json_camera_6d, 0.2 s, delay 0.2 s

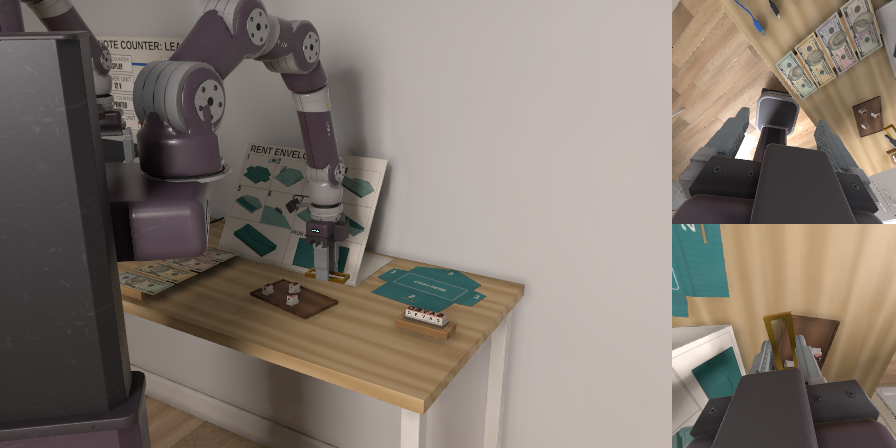R -20 100 1390, 1 94 33, -42 31 -85, 33. L -485 -115 1359, 1 95 32, 99 -6 15, 94. Base. Camera 614, -1 -95 -32
{"right": {"position": [-0.020, 0.100, 1.390], "rotation": [0.907, 0.133, -0.399, -0.421, 0.307, -0.854], "gripper": 0.033}, "left": {"position": [-0.485, -0.115, 1.359], "rotation": [-0.158, -0.314, 0.936, 0.987, -0.060, 0.147], "gripper": 0.094}, "base": [0.000, 0.000, 0.000]}

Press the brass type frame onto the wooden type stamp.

{"right": {"position": [0.078, 0.121, 1.326], "rotation": [0.874, 0.143, -0.464, -0.485, 0.293, -0.824], "gripper": 0.000}, "left": {"position": [-0.485, -0.115, 1.360], "rotation": [-0.158, -0.314, 0.936, 0.987, -0.061, 0.146], "gripper": 0.094}, "base": [0.000, 0.000, 0.000]}
